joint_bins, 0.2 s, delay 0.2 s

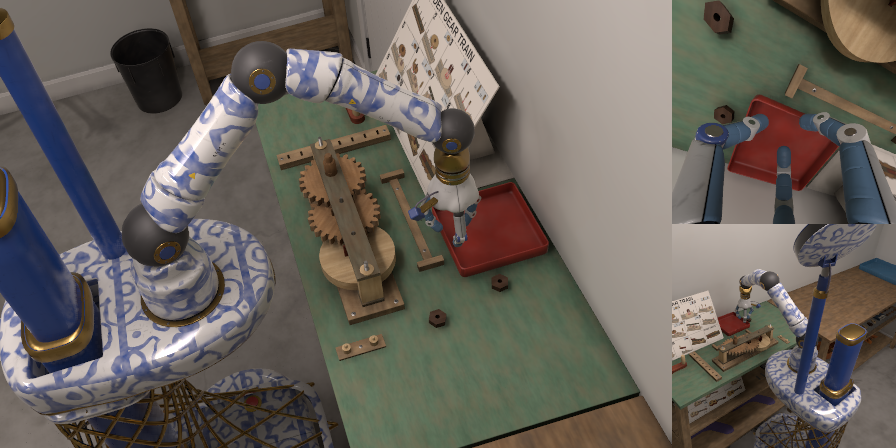R joints -17 43 -31 87 24 58 -105, 580 -31 931, -1 0 -100, 9 100 0, 42, tips 0 -29 147, 25 14 147, -25 15 146. Torso joints 544. Base. Camera 268 -951 2092, 7 66 -75, 96 -25 -13

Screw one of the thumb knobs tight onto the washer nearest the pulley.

149 149 135 96 127 137 113 74 128 128 128 128 128 128 128 128 128 128 128 128 128
